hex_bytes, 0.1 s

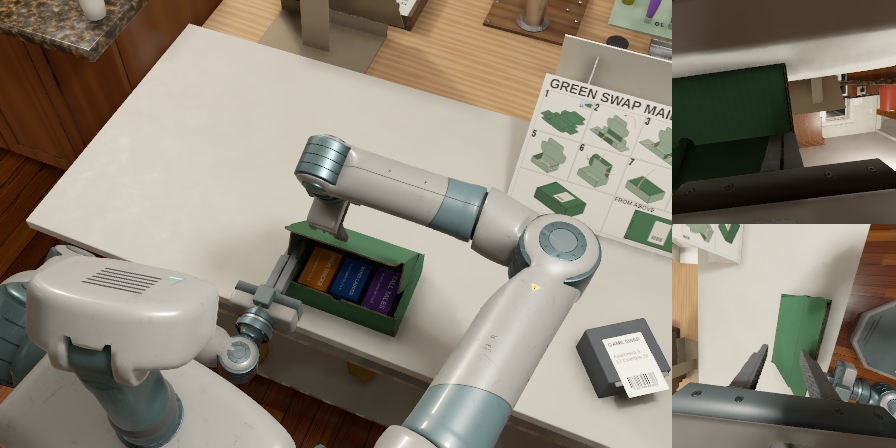R 6 1037 749, 13 94 32, -35 34 -87, 58. L -94 1200 796, 37 -1 93, -93 1 37, 2. Base. Camera 1299, -1 82 58, 100 1 0

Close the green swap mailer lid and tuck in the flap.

7FC85B8338008008008BD800800800800800800FFF800800800
